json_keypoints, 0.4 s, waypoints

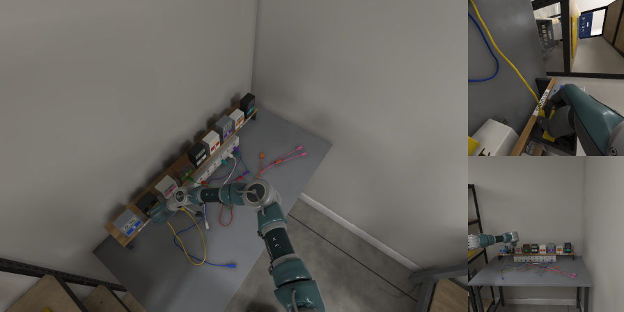R 601 -493 126, 58 -34 -74, 44 90 -6, 0, tips 18 36 123, 17 57 126, 7 45 63, -11 43 56, -22 42 51. Base. Camera 225 -186 1119, 7 -55 -83, -99 -13 0
{"arm": {"points": [531.5, -452.8, 214.6, 596.8, -502.2, 126.3, 605.7, -484.3, 125.1], "thumb": [17.7, 35.6, 123.2], "index": [16.5, 56.7, 125.7], "middle": [6.7, 44.7, 62.7], "ring": [-10.5, 42.8, 55.6], "little": [-22.3, 42.2, 50.8]}, "base": [0.0, 0.0, 0.000]}

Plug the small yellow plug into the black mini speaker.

{"arm": {"points": [534.9, -460.6, 214.4, 601.5, -509.3, 126.6, 610.4, -491.4, 125.7], "thumb": [17.7, 64.7, 110.1], "index": [22.5, 23.9, 108.3], "middle": [6.7, 44.7, 63.2], "ring": [-10.7, 42.9, 55.3], "little": [-21.9, 42.2, 50.9]}, "base": [0.1, 0.0, 0.000]}
